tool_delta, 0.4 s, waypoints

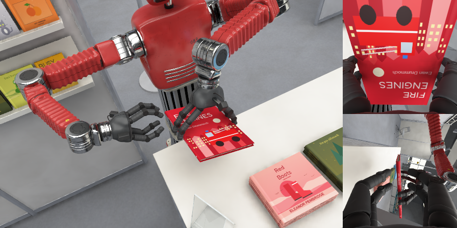R -146 625 521, 90 24 36, 15 -95 28, 35, tips 18 -26 147, 18 25 146, -18 25 146, -18 -25 146. L 0 644 483, -14 95 -28, -90 -24 -36, 126, tips 18 90 135, 18 -92 135, -18 -92 135, -18 91 135. Camera 842, -12 75 65, 99 16 0

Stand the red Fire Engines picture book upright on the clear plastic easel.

R500499509499500499501t500500500i500500500m500500500r500500500 L500501499500500500500t500482508i500529512m500527512r500473512
